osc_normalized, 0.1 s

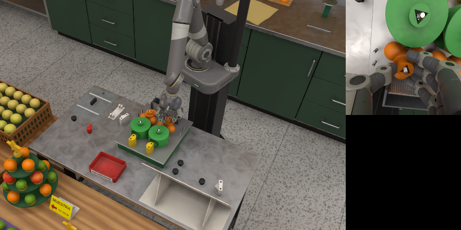R 400 106 168, 2 -6 -100, 42 -90 6, 28, tips 0 -23 176, 30 14 176, 0 29 179, -30 14 176. Base. Camera 1385 1008 1572, -52 -46 -72, -69 72 4

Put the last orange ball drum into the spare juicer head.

[0.003, 0.000, -0.003, 0.000, 0.000, 0.000, 0.67, 0.000, -0.042, 0.010, 0.000, 0.007, 0.000, 0.000, 0.065, 0.016, 0.000, 0.007, 0.000, 0.000, 0.000, 0.000]
